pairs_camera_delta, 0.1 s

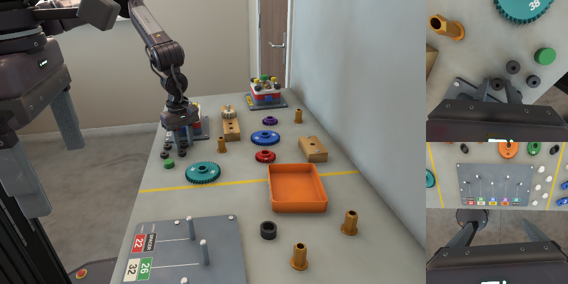R -165 26 305, 9 87 49, 14 48 -87, 110. L -94 7 936, 9 87 49, -84 33 -42, 36. Base. Camera 470, -9 -87 -49

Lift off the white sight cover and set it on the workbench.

R: position x=+0 y=+0 z=+0 rotation rx=+0.0 ry=+0.1 rz=-0.1 | L: position x=-1 y=-4 z=-2 rotation rx=+0.1 ry=-0.1 rz=+0.0 | base forward=+0 left=+0 turn_left=+0.0
